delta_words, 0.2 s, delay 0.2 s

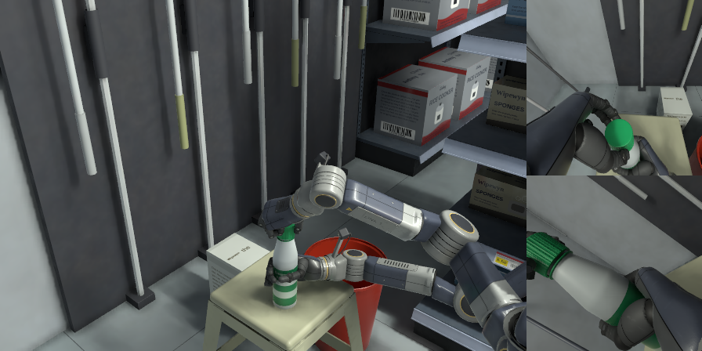R 6 844 1022, -59 -13 -80, -80 -5 60, 12, tips 19 23 122, 25 56 123, 5 44 121, -11 55 119, -25 71 109. L 31 721 1048, 10 91 41, 97 0 -25, 37, tips 15 -17 124, 24 -70 125, 6 -68 125, -10 -40 65, -21 -39 59. Camera 1415, -1 48 88, 100 2 0

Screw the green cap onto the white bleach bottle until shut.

R up 1 tipaway 0 close 12t503537488i496481493m500497500l500500500 L left 1 cw 6 close 16t503464489i498518494m499514494r500500496l501500496
